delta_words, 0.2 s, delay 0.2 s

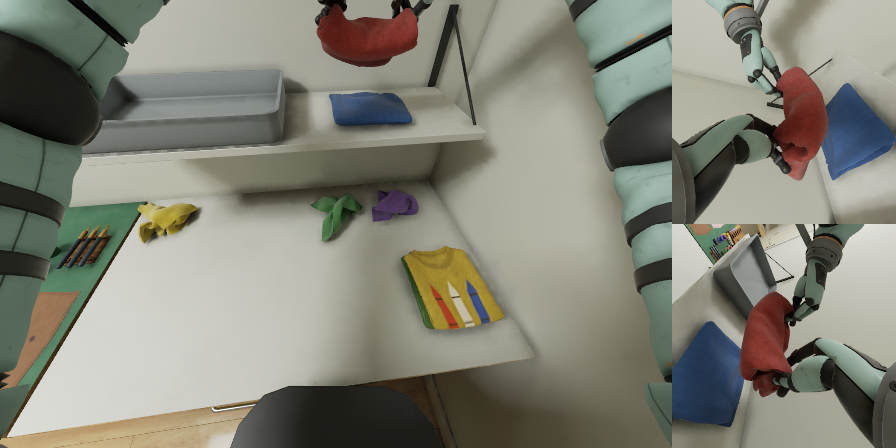R 126 68 518, -2 86 51, -92 -21 32, 0, tips 16 43 103, 17 56 105, 4 31 99. L -19 69 516, -2 86 51, -90 21 -39, 0, tips 11 -69 88, 19 -46 102, 4 -30 98. Base. Head 0 41. Camera 1354, 0 76 65, 100 0 0

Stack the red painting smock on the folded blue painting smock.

R right 16 down 24 away 28 tipaway 2 ccw 1 open 1t504536473i500471487m500497498 L right 17 down 24 away 25 tipaway 2 ccw 1 open 1t507495496i498515493m500500500 B500500500 E500500
